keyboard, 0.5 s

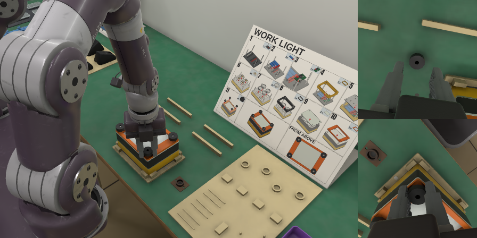R -83 645 590, 0 100 0, -99 0 -14, 23. L -122 686 832, 0 100 1, 66 1 -75, 38. Base. Camera 1543, 0 67 74, 100 0 0

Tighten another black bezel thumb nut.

R> s1 q37 z11
